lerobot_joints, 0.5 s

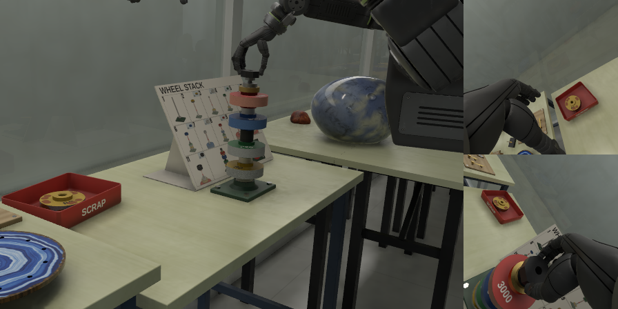R joints -28 92 37 113 86 -63 16, 473 -397 1064, -2 0 -100, 98 18 -2, 40, tips 13 15 104, 18 68 105, 3 68 105, -10 61 102, -23 63 92. L joints 136 2 -117 73 -72 68 -115, 566 -53 1225, 0 0 -100, -100 0 0, 81, tips 13 10 103, 18 -89 104, 3 -90 105, -11 -90 102, -24 -88 86. Torso joints 727. Base. Camera 114 876 1207, 29 -92 -27, -95 -31 5
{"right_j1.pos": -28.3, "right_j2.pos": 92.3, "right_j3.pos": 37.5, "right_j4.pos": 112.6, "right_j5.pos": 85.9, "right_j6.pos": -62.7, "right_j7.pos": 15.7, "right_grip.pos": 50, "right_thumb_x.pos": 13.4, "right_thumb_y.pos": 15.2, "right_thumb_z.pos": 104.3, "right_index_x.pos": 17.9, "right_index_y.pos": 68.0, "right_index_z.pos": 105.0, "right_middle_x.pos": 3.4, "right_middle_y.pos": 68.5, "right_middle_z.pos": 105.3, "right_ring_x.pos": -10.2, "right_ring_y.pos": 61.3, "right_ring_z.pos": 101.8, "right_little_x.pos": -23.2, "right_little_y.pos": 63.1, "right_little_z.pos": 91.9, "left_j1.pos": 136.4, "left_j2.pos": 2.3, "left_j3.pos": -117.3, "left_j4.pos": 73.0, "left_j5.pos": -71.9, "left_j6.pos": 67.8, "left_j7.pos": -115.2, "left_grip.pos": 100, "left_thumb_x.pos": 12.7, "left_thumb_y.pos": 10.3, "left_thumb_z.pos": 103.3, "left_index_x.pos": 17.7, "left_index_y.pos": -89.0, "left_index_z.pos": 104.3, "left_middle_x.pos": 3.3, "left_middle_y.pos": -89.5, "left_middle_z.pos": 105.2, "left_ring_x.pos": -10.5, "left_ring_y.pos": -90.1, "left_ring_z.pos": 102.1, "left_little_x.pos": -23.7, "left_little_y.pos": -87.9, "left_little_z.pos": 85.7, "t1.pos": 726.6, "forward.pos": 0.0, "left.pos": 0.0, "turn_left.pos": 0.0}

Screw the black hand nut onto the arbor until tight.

{"right_j1.pos": -30.6, "right_j2.pos": 102.2, "right_j3.pos": 35.6, "right_j4.pos": 120.7, "right_j5.pos": 65.8, "right_j6.pos": -76.5, "right_j7.pos": 74.4, "right_grip.pos": 32, "right_thumb_x.pos": 16.4, "right_thumb_y.pos": 44.3, "right_thumb_z.pos": 95.3, "right_index_x.pos": 16.9, "right_index_y.pos": 48.0, "right_index_z.pos": 101.0, "right_middle_x.pos": 3.8, "right_middle_y.pos": 57.4, "right_middle_z.pos": 102.5, "right_ring_x.pos": -10.2, "right_ring_y.pos": 61.2, "right_ring_z.pos": 101.8, "right_little_x.pos": -23.2, "right_little_y.pos": 62.9, "right_little_z.pos": 91.9, "left_j1.pos": 136.4, "left_j2.pos": 2.3, "left_j3.pos": -117.3, "left_j4.pos": 72.9, "left_j5.pos": -71.9, "left_j6.pos": 67.8, "left_j7.pos": -115.2, "left_grip.pos": 100, "left_thumb_x.pos": 12.7, "left_thumb_y.pos": 10.3, "left_thumb_z.pos": 103.3, "left_index_x.pos": 17.7, "left_index_y.pos": -89.0, "left_index_z.pos": 104.3, "left_middle_x.pos": 3.3, "left_middle_y.pos": -89.5, "left_middle_z.pos": 105.2, "left_ring_x.pos": -10.5, "left_ring_y.pos": -90.1, "left_ring_z.pos": 102.1, "left_little_x.pos": -23.7, "left_little_y.pos": -87.9, "left_little_z.pos": 85.7, "t1.pos": 726.4, "forward.pos": -0.1, "left.pos": 0.0, "turn_left.pos": 0.0}
